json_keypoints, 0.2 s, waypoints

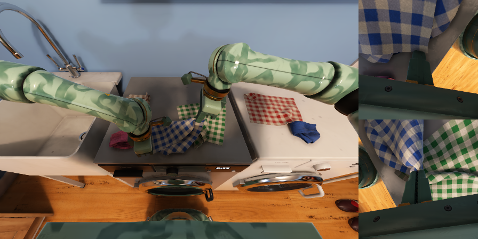R 443 -72 959, 3 20 -98, 99 -13 0, 2. L 364 114 864, -1 -1 -100, -98 -21 1, 0. Base. Head 0 52. Camera 170 0 1297, 62 0 -78, 0 -100 0
{"right": {"points": [439.5, -95.9, 1076.1, 431.8, -70.2, 958.6, 453.4, -73.1, 958.6]}, "left": {"points": [364.5, 115.4, 983.8, 354.0, 111.7, 863.9, 373.5, 116.0, 863.7]}, "base": [0.0, 0.0, 0.000], "head": [0.001, 0.902]}

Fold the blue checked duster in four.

{"right": {"points": [436.7, -90.8, 1077.6, 428.9, -65.3, 960.2, 449.4, -68.0, 960.1]}, "left": {"points": [358.7, 120.8, 982.3, 346.4, 117.5, 862.5, 368.1, 122.2, 862.2]}, "base": [0.2, -0.7, 0.000], "head": [0.004, 0.902]}
